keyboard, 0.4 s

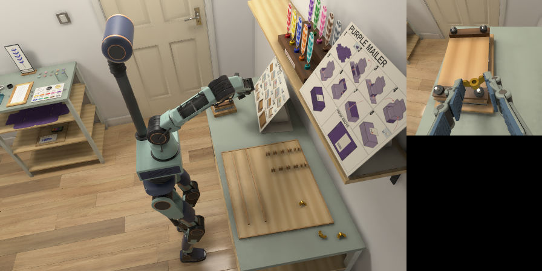R 12 1259 1473, -32 71 63, 87 -4 49, 37. Base. Camera 1399, -9 73 67, 99 12 0

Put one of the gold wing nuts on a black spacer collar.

> a23 r2 w112 i7 j6 x13
